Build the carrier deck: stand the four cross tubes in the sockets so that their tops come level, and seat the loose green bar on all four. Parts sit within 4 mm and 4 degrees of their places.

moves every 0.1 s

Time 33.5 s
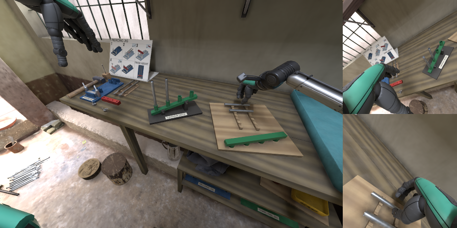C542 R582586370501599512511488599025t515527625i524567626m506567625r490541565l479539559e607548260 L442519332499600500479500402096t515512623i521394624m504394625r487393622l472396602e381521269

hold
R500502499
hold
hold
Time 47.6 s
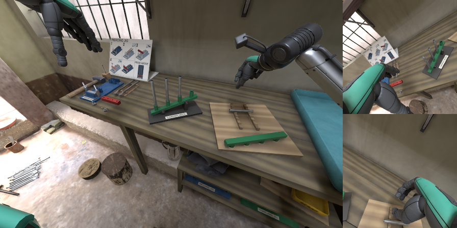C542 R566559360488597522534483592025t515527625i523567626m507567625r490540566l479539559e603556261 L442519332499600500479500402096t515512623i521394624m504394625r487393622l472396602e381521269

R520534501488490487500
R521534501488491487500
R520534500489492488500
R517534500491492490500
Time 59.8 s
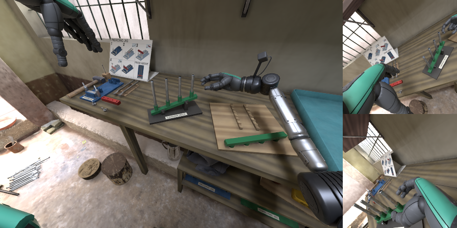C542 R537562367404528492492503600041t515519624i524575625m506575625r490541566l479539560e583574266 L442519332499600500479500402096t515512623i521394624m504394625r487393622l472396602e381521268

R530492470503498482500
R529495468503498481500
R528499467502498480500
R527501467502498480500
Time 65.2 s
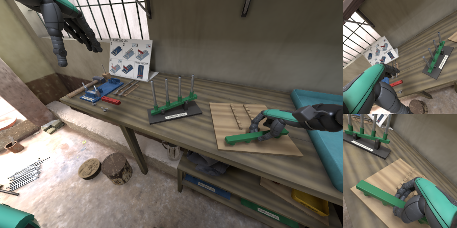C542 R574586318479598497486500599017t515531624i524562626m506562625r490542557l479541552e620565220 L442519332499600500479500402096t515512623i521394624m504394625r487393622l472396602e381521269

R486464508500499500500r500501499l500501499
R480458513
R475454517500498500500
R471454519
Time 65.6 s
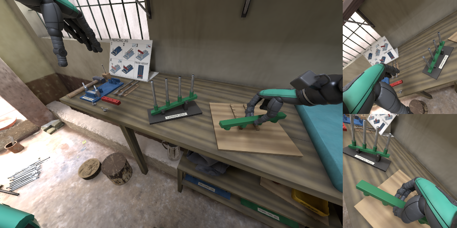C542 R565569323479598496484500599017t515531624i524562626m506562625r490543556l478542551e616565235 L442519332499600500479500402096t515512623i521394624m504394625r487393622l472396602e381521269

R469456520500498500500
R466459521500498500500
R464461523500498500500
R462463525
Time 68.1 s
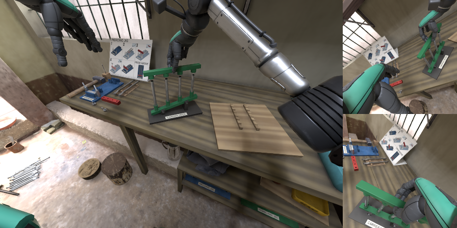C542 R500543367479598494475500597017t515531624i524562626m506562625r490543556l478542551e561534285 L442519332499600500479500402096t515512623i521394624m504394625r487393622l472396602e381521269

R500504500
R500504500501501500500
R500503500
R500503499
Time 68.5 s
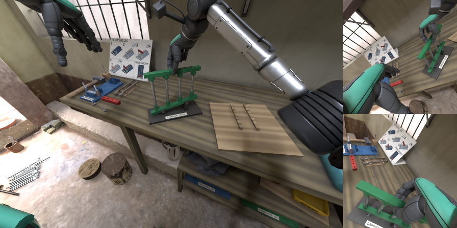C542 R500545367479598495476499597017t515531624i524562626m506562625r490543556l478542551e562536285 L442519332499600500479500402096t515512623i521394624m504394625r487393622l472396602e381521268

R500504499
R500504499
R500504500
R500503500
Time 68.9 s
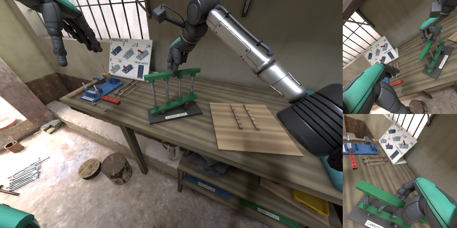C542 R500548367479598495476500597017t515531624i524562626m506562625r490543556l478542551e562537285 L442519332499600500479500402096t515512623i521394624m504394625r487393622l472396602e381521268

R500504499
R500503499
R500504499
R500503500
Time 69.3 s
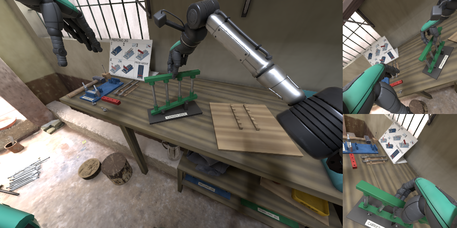C542 R500550367479598495476499597017t515531624i524562626m506562625r490543556l478542551e563539285 L442519332499600500479500402096t515512623i521394624m504394625r487393622l472396602e381521268

R500504500
R500499499
R500498499
hold
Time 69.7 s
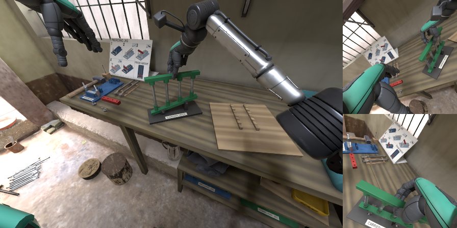C542 R500550367479598495476499597017t515531624i524562626m506562625r490543556l478542551e563539285 L442519332499600500479500402096t515512623i521394624m504394625r487393622l472396602e381521269

hold
hold
hold
R500500500t502514496i498492497m500493497
Rt500504499i500498499m500498499
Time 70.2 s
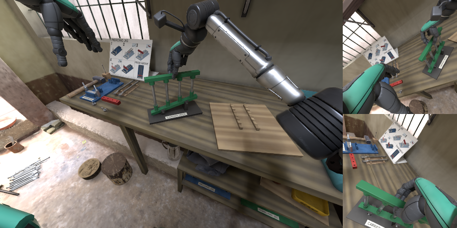C542 R500550367479598495476499597017t515530624i523562625m506562625r490543556l478542551e563539285 L442519332499600500479500402096t515512623i521394624m504394625r487393622l472396602e381521269

Rt500499500i500501500m500501500
Rt500499500i500502500m500502500
Rt500499500i500502500m500502500
Rt500498500i500502500m500502500
Rt500494500i500507500m500506500r500499502l500499501
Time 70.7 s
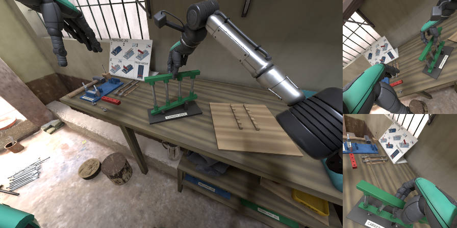C542 R500550367479598495476499597023t514528624i524565625m506566625r490543556l478542551e563539285 L442519332499600500479500402096t515512623i521394624m504394625r487393622l472396602e381521269

Rt501494500m500506500r500499504l500499504
Rl500499503
Rr500499506l501499505
R501499499t500498500i500502500m500502500r500500504l500500503
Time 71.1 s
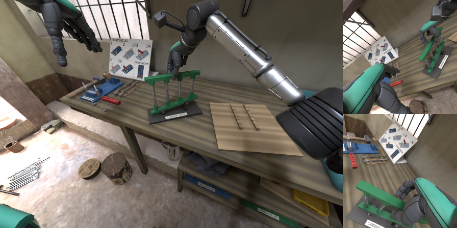C542 R500550367479598495476499597034t515522624i524571625m506571625r490541562l478540556e563539285 L442519332499600500479500402096t515512623i521394624m504394625r487393622l472396602e381521269

R501497499t500493500i500507500m500508500r500501503l500500503
R500493500t500490500i500510500m500511500r500500502l500500502
R500488500t500491500
R500483500
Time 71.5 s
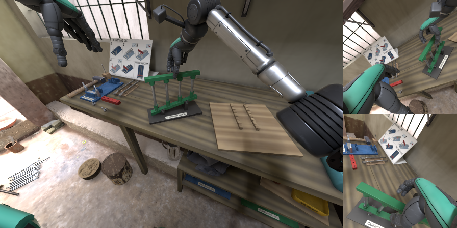C542 R500547367479598495476499597053t515513624i524581625m506582625r490541564l478540558e562537285 L442519332499600500479500402096t515512623i521394624m504394625r487393622l472396602e381521269

R500475499r500499501l501500501
R500467499e494474500
R500461500r500499501e494465498
R500459500l500499501e493460496
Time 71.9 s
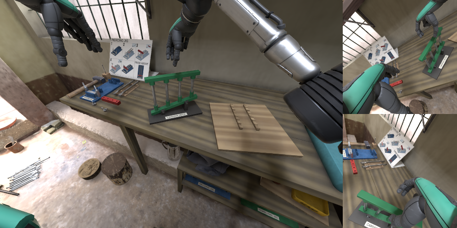C542 R500533367479598495476499597055t515512624i524581625m506582625r490540565l479540559e560528285 L442519332499600500479500402096t515512623i521394624m504394625r487393622l472396602e381521269

R500462499r500500501e493462494
R501467500e492466493
R501476500e494477493
R500485500e495486495
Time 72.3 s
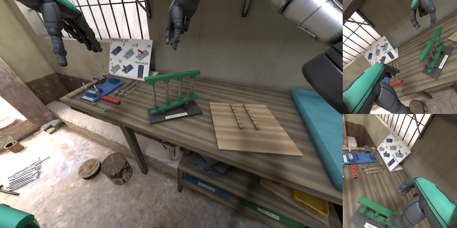C542 R500521367479598495476499597055t515511624i524581625m506582625r490540566l478539560e556514283 L442519332499600500479500402096t515512623i521394624m504394625r487393622l472396602e381521269

R500494500
R500497500
hold
hold
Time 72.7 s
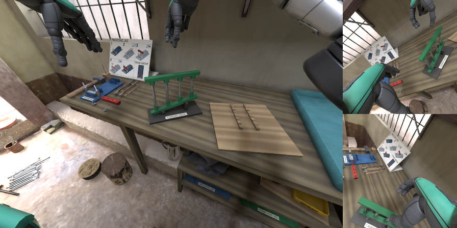C542 R500520367479598495476499597055t515511624i524581625m506582625r490540566l478539560e556512282 L442519332499600500479500402096t515512623i521394624m504394625r487393622l472396602e381521269

hold
hold
hold
hold
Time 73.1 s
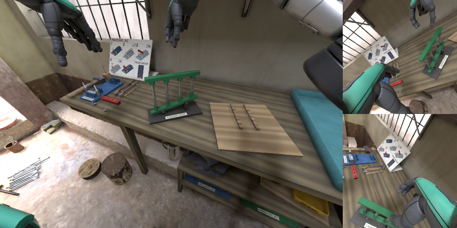C542 R500520367479598495476499597055t515511624i524581625m506582625r490540566l478539560e556512282 L442519332499600500479500402096t515512623i521394624m504394625r487393622l472396602e381521269

done
